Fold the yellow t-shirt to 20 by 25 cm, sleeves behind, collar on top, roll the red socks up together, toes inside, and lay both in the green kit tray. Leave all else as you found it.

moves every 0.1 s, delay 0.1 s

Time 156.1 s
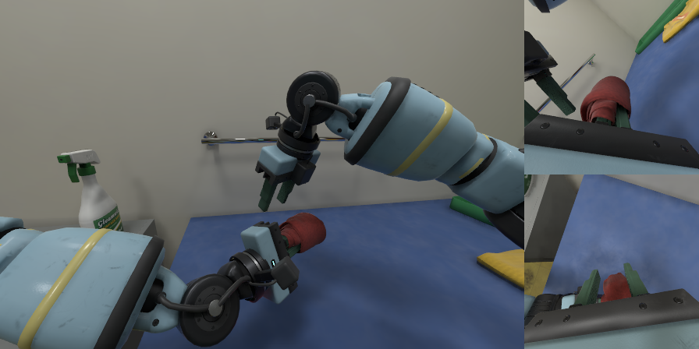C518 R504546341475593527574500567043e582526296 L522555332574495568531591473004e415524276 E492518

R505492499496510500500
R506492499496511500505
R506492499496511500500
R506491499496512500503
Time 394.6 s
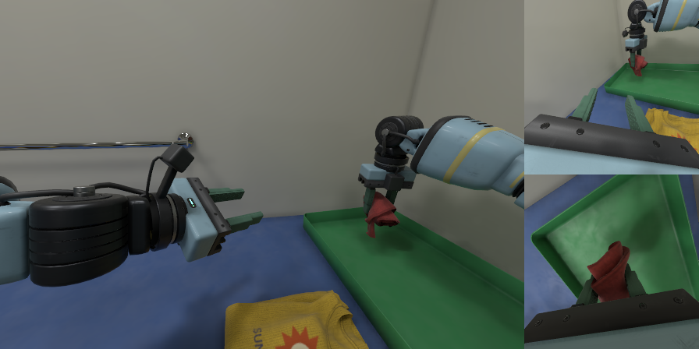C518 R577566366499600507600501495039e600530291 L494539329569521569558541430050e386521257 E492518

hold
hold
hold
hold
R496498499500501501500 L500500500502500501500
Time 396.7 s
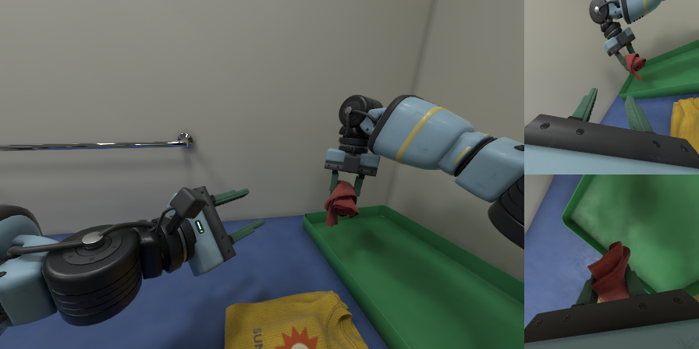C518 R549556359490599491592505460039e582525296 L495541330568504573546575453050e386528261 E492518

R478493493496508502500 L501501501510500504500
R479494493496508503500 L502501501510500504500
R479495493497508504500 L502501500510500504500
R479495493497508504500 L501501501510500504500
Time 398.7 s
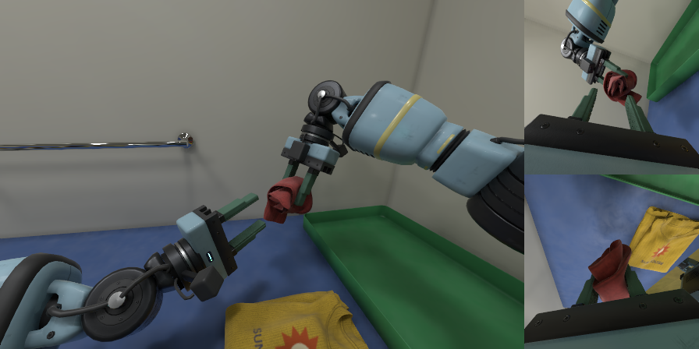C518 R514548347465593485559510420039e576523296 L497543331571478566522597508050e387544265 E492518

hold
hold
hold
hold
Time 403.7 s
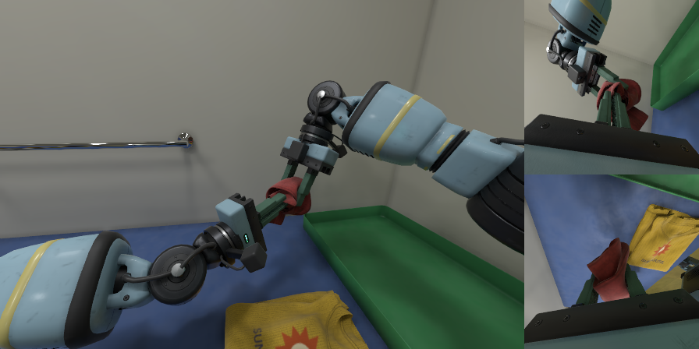C518 R514548347464592485559510420039e576523296 L510541339571477566522597510004e400544274 E492518

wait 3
L499500499
L498500498
L497501498
L497501497
L496501496
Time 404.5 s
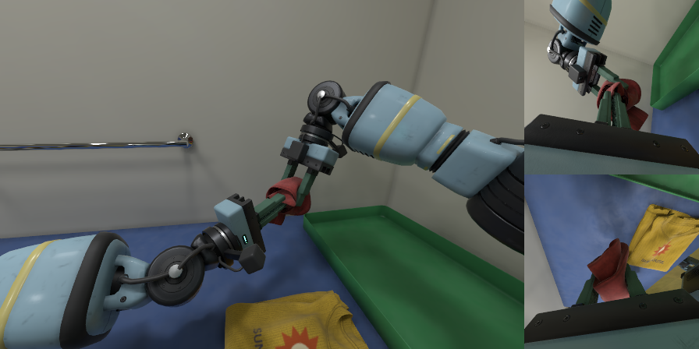C518 R514548347464592485559510420039e576523296 L509541338571478566522597510004e399544273 E492518

L496500496
L495500496
L495500496
L495501495
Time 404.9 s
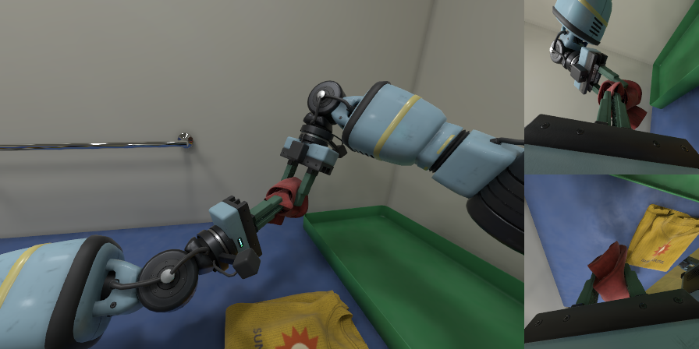C518 R514548347464592485559510420039e576523296 L507541337571478566522597510004e397544272 E492518

L495501495
L495501496
L496501496
L497500497
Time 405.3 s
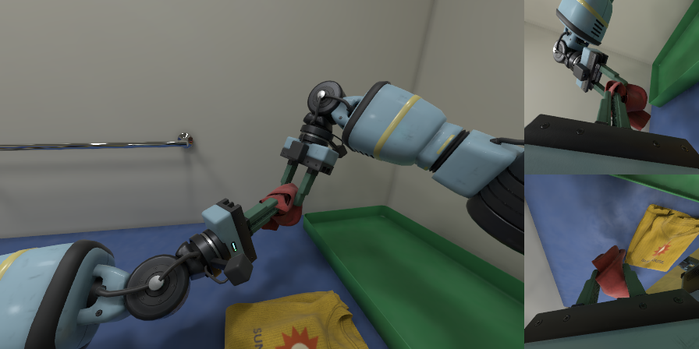C518 R514548347464592485559510420039e576523296 L505542335571478566522597510004e394544271 E492518

L497500498
L498500498
hold
hold
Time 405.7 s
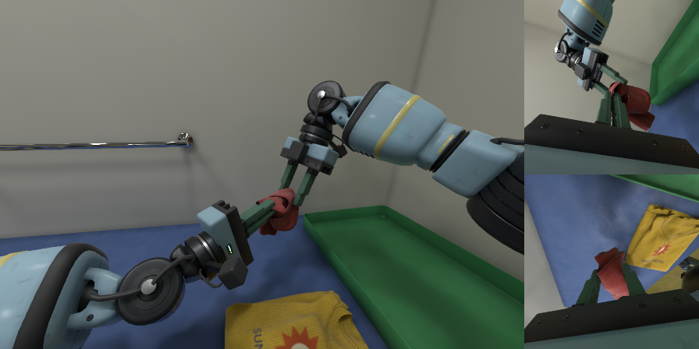C518 R514548347464592485559510420039e576523296 L504542334571478566522597510004e393544270 E492518

hold
hold
hold
hold
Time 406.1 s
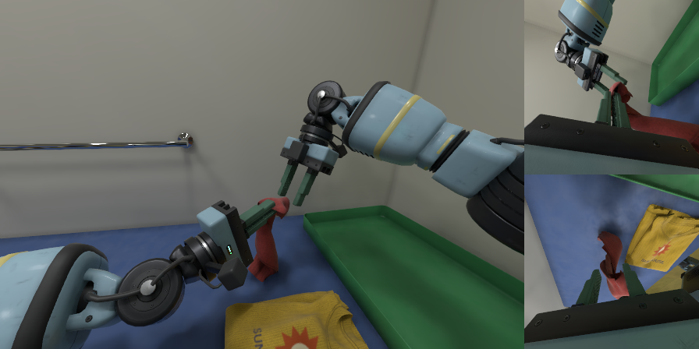C518 R514548347464592485559510420039e576523296 L504542334571478566522597509004e393544270 E492518

hold
hold
hold
hold
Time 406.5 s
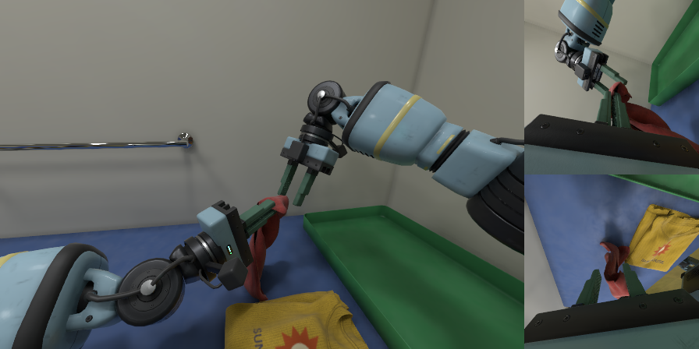C518 R514548347464592485559510420039e576523296 L504542334571478566522597510004e393544270 E492518

hold
hold
hold
hold
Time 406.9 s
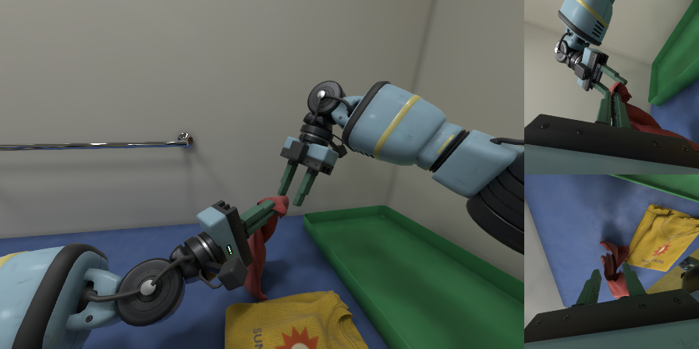C518 R514548347464592485559510420039e576523296 L504542334571478566522597510004e393544270 E492518

hold
hold
hold
hold
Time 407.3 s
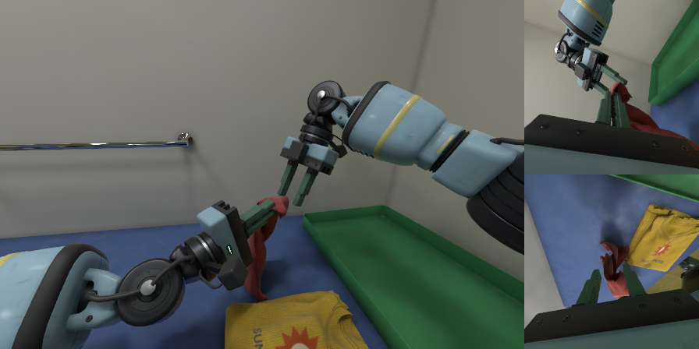C518 R514548347464592485559510420039e576523296 L504542334571478566522597509004e393544270 E492518

hold
hold
hold
hold
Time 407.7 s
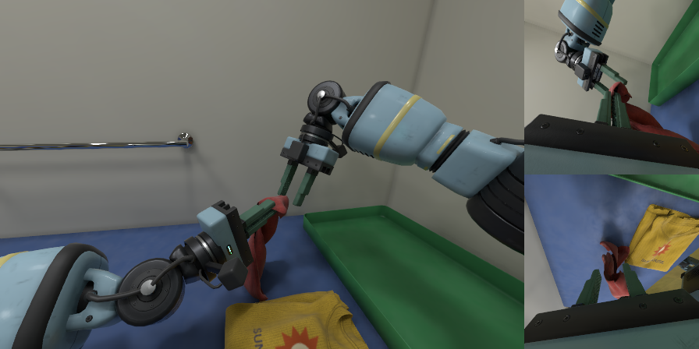C518 R514548347464592485559510420039e576523296 L504542334571478566522597510004e393544270 E492518

hold
hold
hold
hold
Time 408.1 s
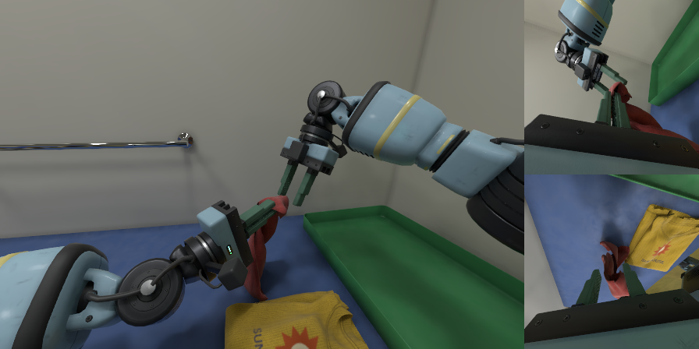C518 R514548347464592485559510420039e576523296 L504542334571478566522597510004e393544270 E492518

hold
R501498502501500499503 L500499500498500499500
R503497504501500498505 L501498501496501497500
R505496505502500498500 L502497501495501496500
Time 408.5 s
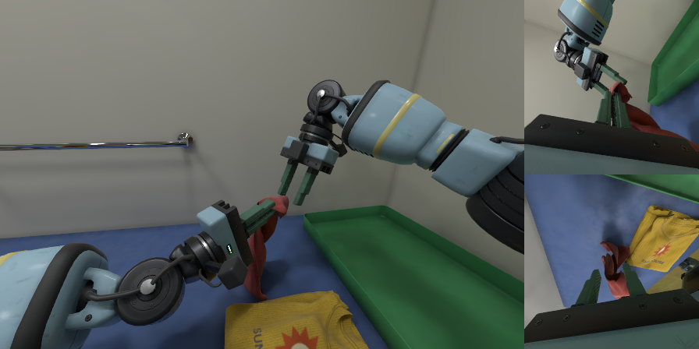C518 R514547348465593486559510420044e575523296 L504541334571478567523597508004e393544270 E492518

R506496506502500498503 L503497501495501495500
R507495506502499497500 L504496501494502494500
R506495507502499497503 L503496502492502493500
R507495508503499497500 L503495503491502493500
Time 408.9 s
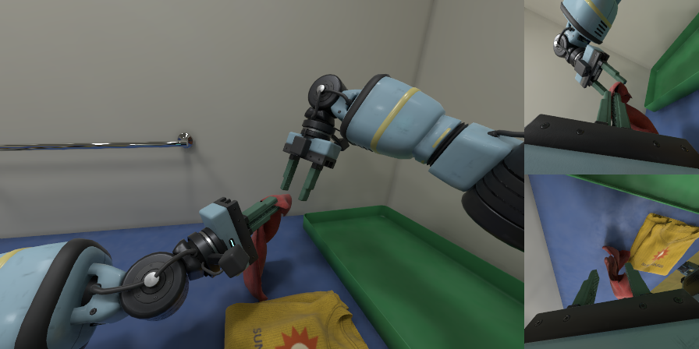C518 R517545350469594488560510421050e573521296 L505540334571478567531595498004e394544271 E492518

R508494508503499496504 L504495503491502492500
R508493508503500496500 L505494502490502491500
R508493507504500496504 L505494502489503491500
R509493507504499496500 L505494503489503491500
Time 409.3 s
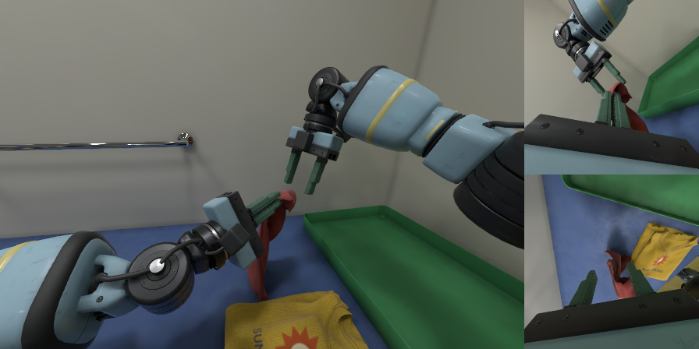C518 R520543354474596492561510422058e569519295 L507538335571479567542589484004e396545272 E492518

R509492507504499496500 L505493503489503490500
R509492506503499496500 L505493503488503490500
R509492505503499496500 L505493503487503490500
R509492504503499496500 L506493502487503489500
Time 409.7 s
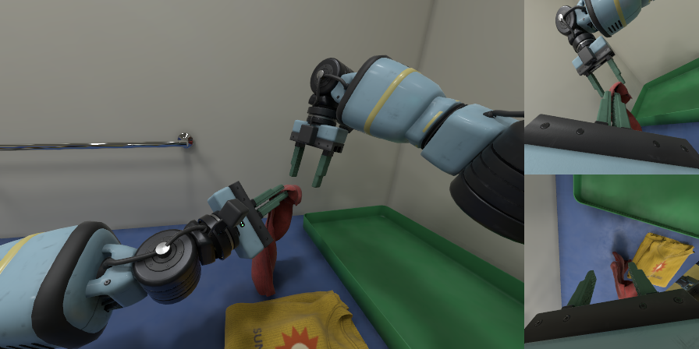C518 R524539356480598496563510423058e566516294 L509535337571481568553578467004e397546273 E492518

R509491505503500496500 L506493502488503489500
R508491504503500496500 L506494503488503490500
R508492503503499496500 L505493503487503490500
R509492503503499497500 L506493503487503489500
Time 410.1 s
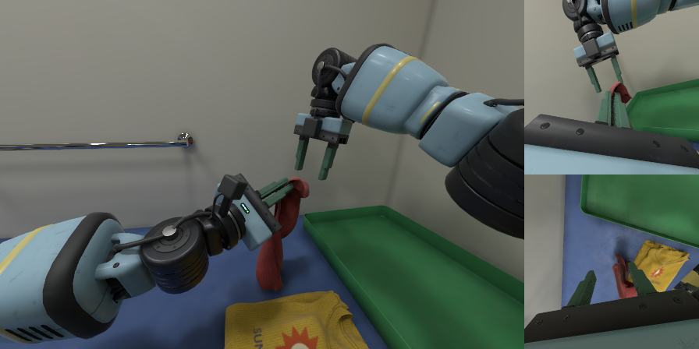C518 R528535358485599501564510424058e563514293 L512532338571482568562562451004e400546274 E492518

R509491503502500497500 L506493503488502489500
R508492503502500497500 L505494503488502490500
R507492502503499497500 L505493503488503490500
R508492502503499496500 L506493502489503491500
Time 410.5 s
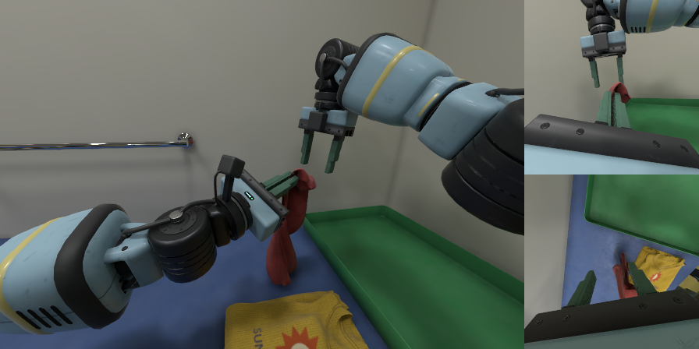C518 R532532360490599504565510425058e560511292 L514529339571484568568541439004e402547275 E492518

R508492502502500497500 L505494502489503491500
R505493501502500497500 L504494502489502491500
R505493500502499497500 L504495502490502492500
R506493500502499497500 L505495502492502493500
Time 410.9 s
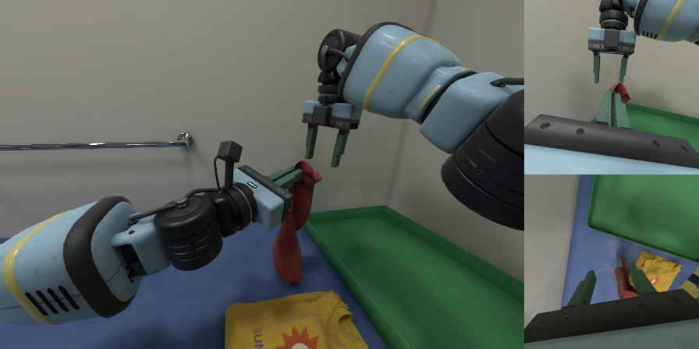C518 R534529360494600508567509426058e559510291 L516526340572485568569521431004e405547277 E492518

R506494500502500498500 L504495502492502493500
R504495500502500498500 L503496502492502493500
R504495499502500498500 L503496501494502494500
R503495499 L502497501495501496500
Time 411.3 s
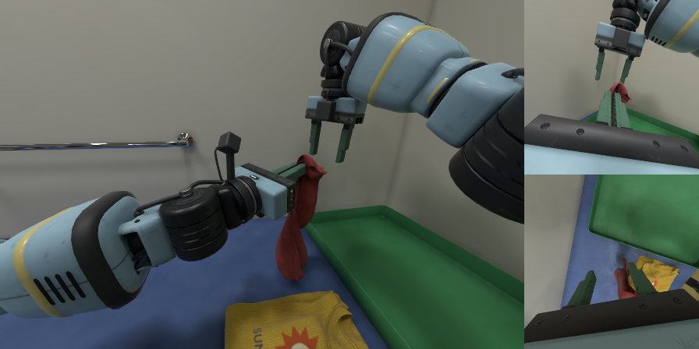C518 R537526360498599510567509426058e559508290 L518524341573486567568506427004e407547277 E492518

R503496499501500499500 L502498501496501497500
hold
R501500500 L500500500499500499500
hold
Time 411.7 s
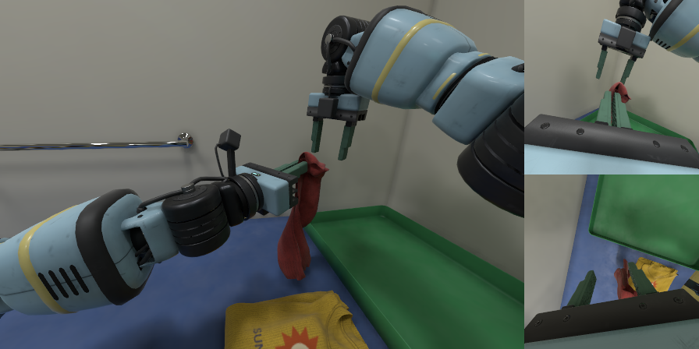C518 R538525360499599512567509427058e561507290 L519524341573486567568501426004e408547278 E492518

hold
hold
hold
hold
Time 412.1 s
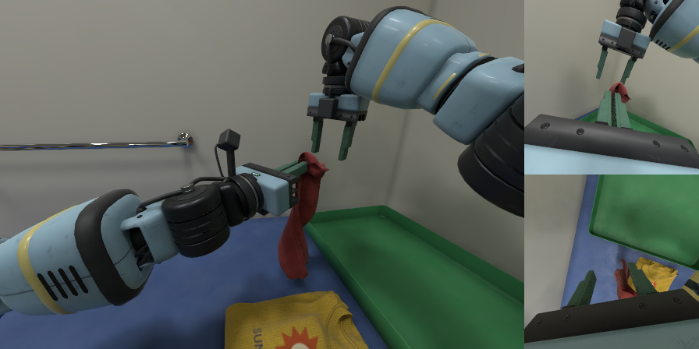C518 R538525360499599512567509427058e561507290 L518524341573486567568500426004e408547278 E492518

hold
hold
hold
hold
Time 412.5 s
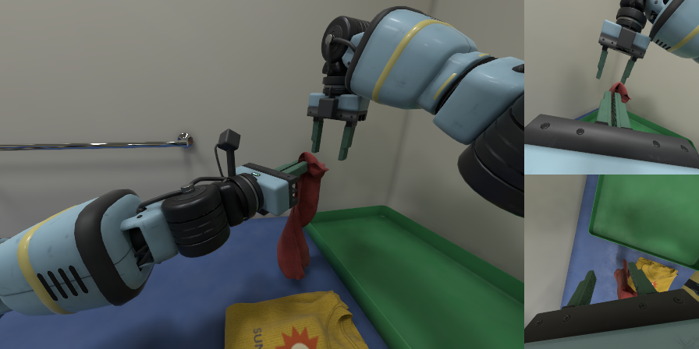C518 R538525360499599512567509427058e561507290 L518524341573486567568500426004e408547278 E492518

hold
hold
hold
hold
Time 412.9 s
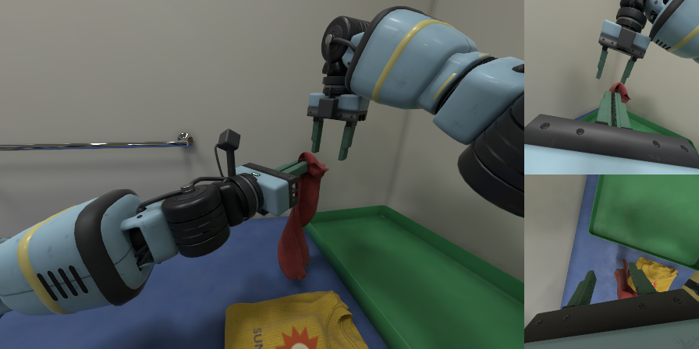C518 R538525360499599512567509427058e561507290 L518524341573486567568500426004e408547278 E492518

hold
hold
hold
R499499497499500501500 L500501500
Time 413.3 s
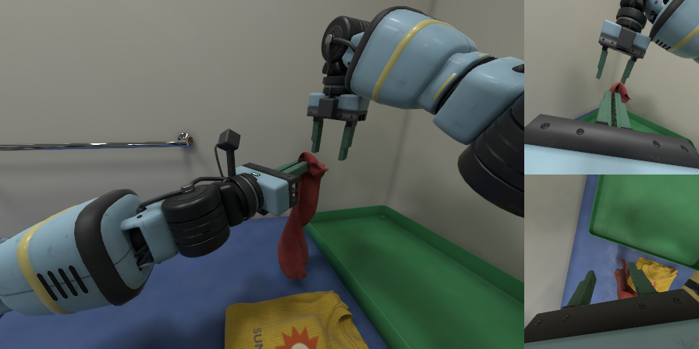C518 R538525360499599512567509427058e561507290 L518524341573486567568500426004e408547278 E492518

R498498493497501502496 L500502500
R498498491497501503500 L500502500
R497498490497501504493 L500502500
R498498490496502504500 L501502500
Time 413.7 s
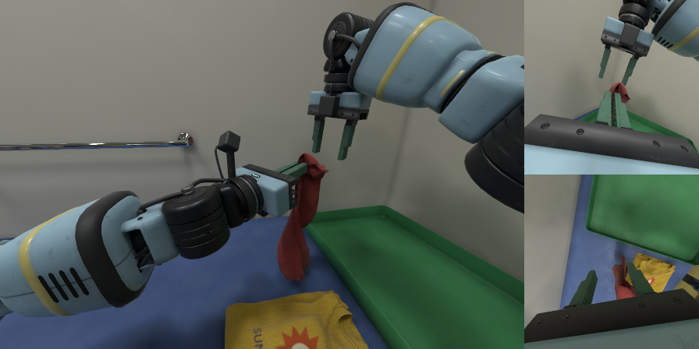C518 R537524357496600508566509426050e563507289 L518524341573486567568500426004e408548278 E492518

R497499490495502504496 L500503500
R495499491495502505500
R494500491495503505500 L500502500
R494500491495503504500 L501502500
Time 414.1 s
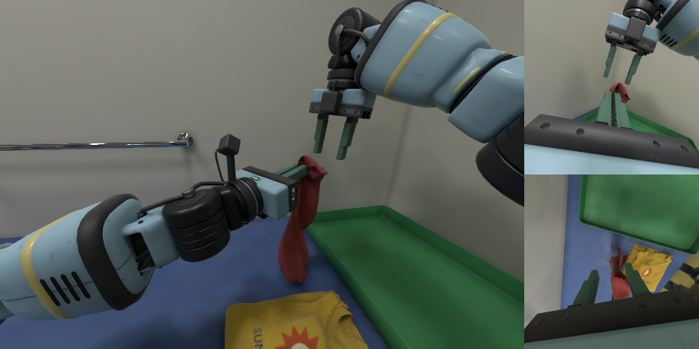C518 R535524353489599502563508423046e566507289 L518525341573486567568500426004e407549278 E492518

R493501492496502504496 L500503500
R492502493496502504500
R491503493495502504500 L500502500
R491503493494502504500
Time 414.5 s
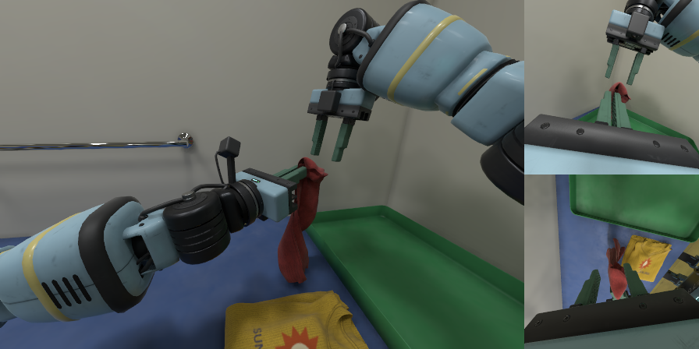C518 R532524349483599496560507420042e568508290 L518526341573486567568500426004e407550278 E492518

R491504493494502504496
R493504494495502503500
R494505496496502503500
R496505498
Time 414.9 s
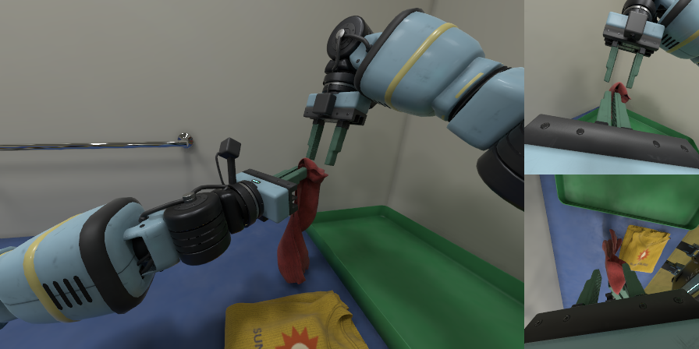C518 R529526347478597489557503418038e568509291 L519527341573486567568500426004e408550278 E492518

R497506499
R498507499
R498508499500500500497
R498509500e507501500
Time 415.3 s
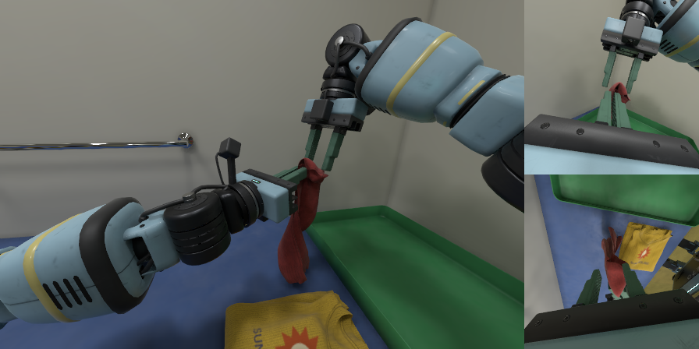C518 R527529346477597488556503417038e570510291 L519527341573486567568500426004e408550278 E492518

R499509500
R499508499
R498508499
R498507500
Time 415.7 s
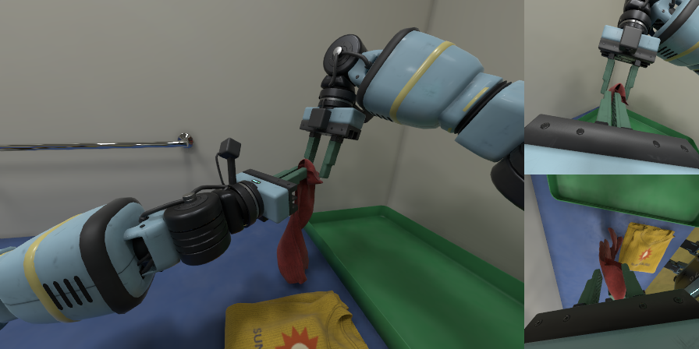C518 R527532346477597488556503417035e574511291 L519527341573486567568500426004e408550278 E492518

R498507500500500500497
R498507500500500500509
R498507499
R498506499
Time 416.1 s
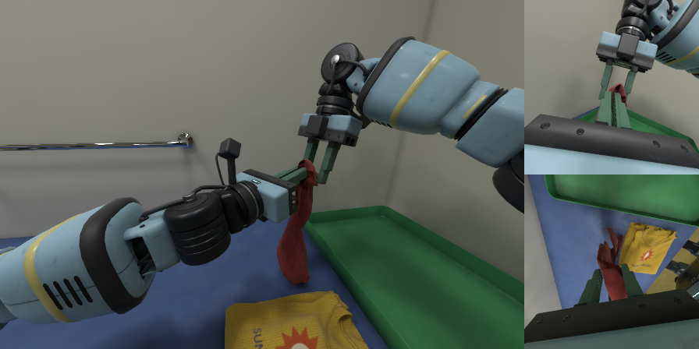C518 R526536346477597488556503417034e575513292 L519527341573486567568500426004e408550278 E492518

R498506500
R499506500
R499505500
R499504500
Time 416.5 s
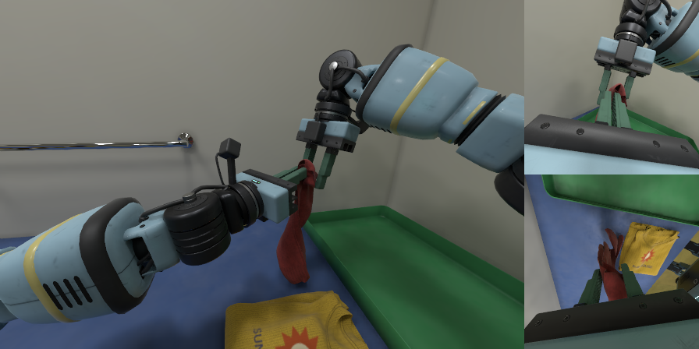C518 R525538345477597488556503418034e577514292 L519527341573486567568500426004e408550278 E492518

R499504500
hold
R500501500
R500500499500500500490
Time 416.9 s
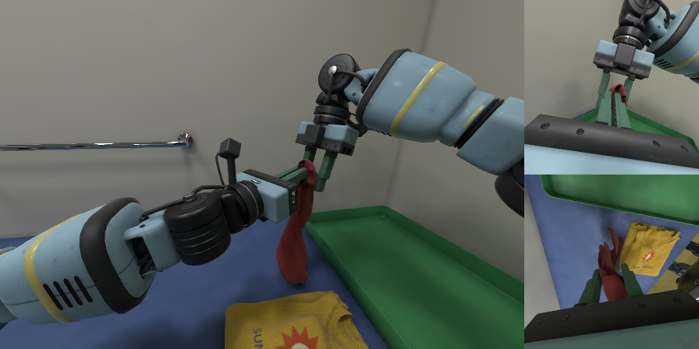C518 R525539346477597488556503418034e577515293 L518527341573486567568500426004e408550278 E492518

hold
R499500500
hold
hold
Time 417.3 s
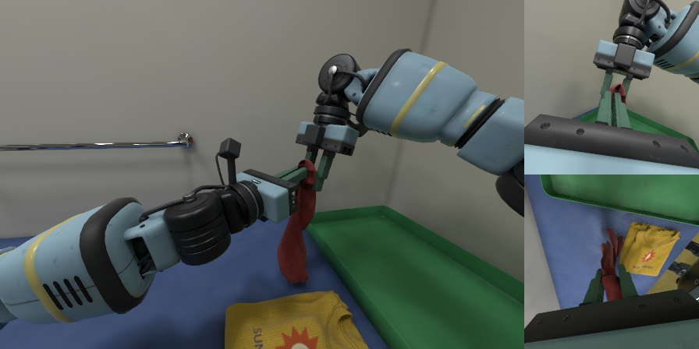C518 R525539345477597488556503417024e577515293 L518527341573486567568500426004e408550278 E492518

hold
hold
hold
hold
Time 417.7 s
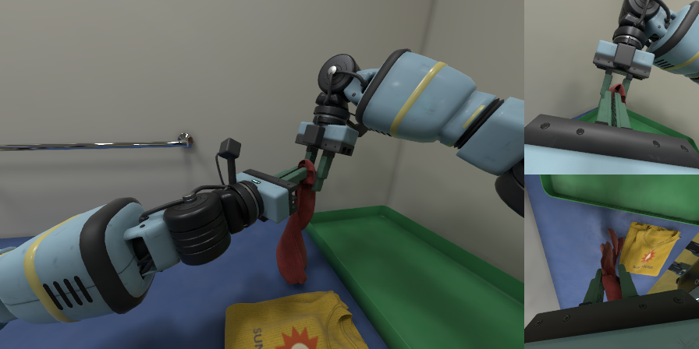C518 R525539345477597488556503418024e577515293 L519527341573486567568500426004e408550278 E492518

hold
hold
hold
hold
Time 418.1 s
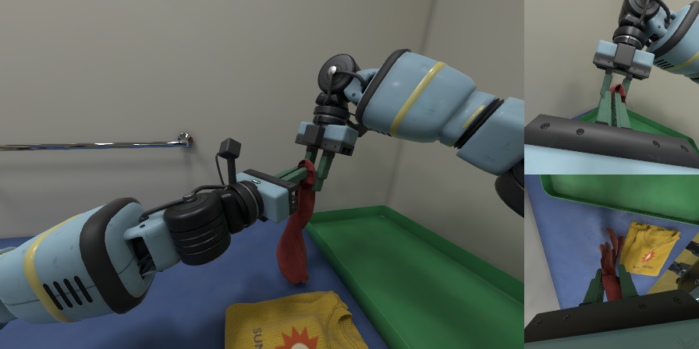C518 R525540345477597488556503418024e577515293 L519527341573486567568500426004e408550278 E492518

hold
hold
hold
hold
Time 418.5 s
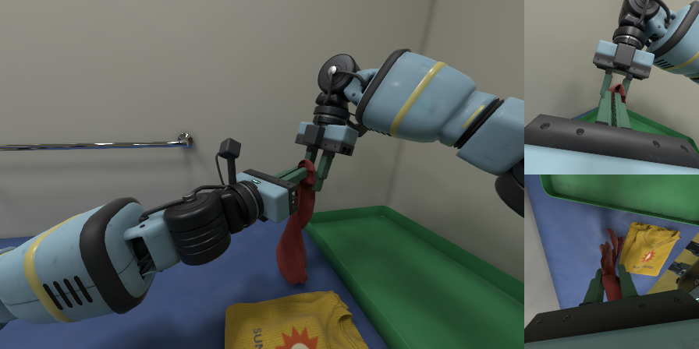C518 R525539345477597488556503418024e577515293 L519527341573486567568500426004e408550278 E492518

hold
hold
hold
hold
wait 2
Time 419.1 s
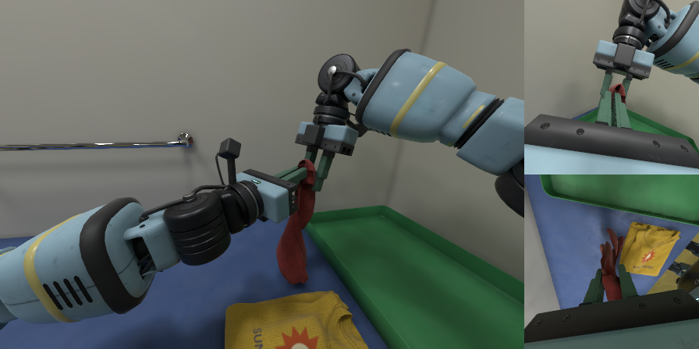C518 R525539345477597488556503418024e577515293 L518527341573486567568500426004e408550278 E492518

hold
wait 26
R500500500500500500490
hold
hold
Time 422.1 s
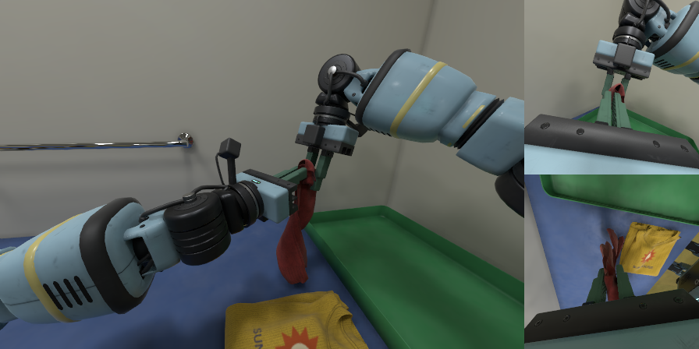C518 R525539345477597488556503418015e577515293 L518527341573486567568500426004e408550278 E492518

R500501500500500500497
hold
hold
R500500500500500500494
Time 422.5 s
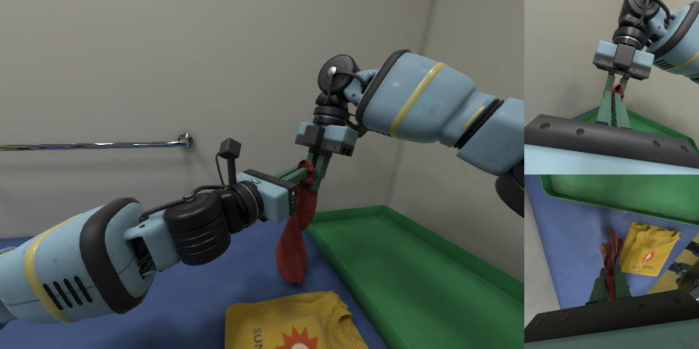C518 R525540345477597488556503418012e577515293 L519527341573486567568500426004e408550278 E492518

R500500500500500500494
hold
hold
hold
